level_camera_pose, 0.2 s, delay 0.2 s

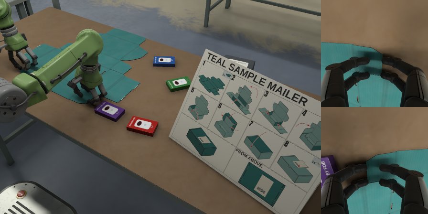R -268 709 842, -20 97 13, -81 -23 53, 24, tips 18 -22 132, 18 18 130, -18 18 130, -18 -22 132. L -553 708 1027, 20 97 -13, -81 24 53, 24, tips 18 22 132, 18 -18 131, -18 -18 131, -18 22 132. Base. Camera 1494, 0 67 74, 100 0 0
R433677461480597513419477553024t500500500i500500500m500500500r500500500 L362677507520597487419524553024t500500500i500500500m500500500r500500500 B500500500

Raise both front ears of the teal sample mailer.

R431671462480597513419476553009t500506498r500506498 L364671505520597487419524553009t500495498r500494497
